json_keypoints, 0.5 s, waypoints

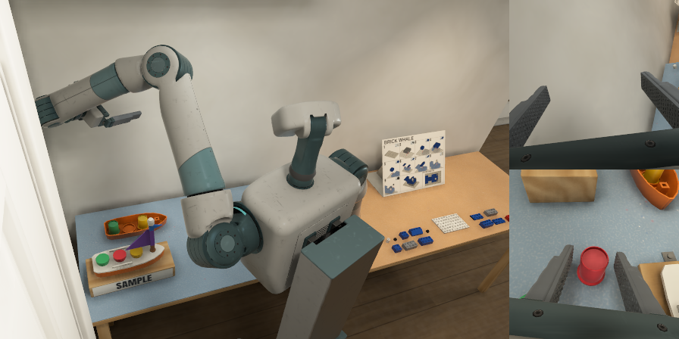R 453 -40 50, 41 64 -65, 84 -54 1, 58. L 668 160 640, 31 -91 -27, -90 -18 -41, 128. Camera -400 641 1317, 54 -56 -63, -65 -75 11
{"right": {"points": [403.2, -117.0, 127.9, 420.2, -19.5, 49.8, 485.5, -61.3, 50.2]}, "left": {"points": [631.0, 269.3, 672.9, 601.3, 146.8, 609.7, 733.9, 172.9, 670.2]}}

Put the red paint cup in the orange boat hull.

{"right": {"points": [403.1, -117.2, 134.1, 433.5, -28.3, 56.0, 471.9, -52.9, 56.2]}, "left": {"points": [631.0, 269.3, 672.9, 601.4, 146.8, 609.7, 733.9, 172.9, 670.2]}}
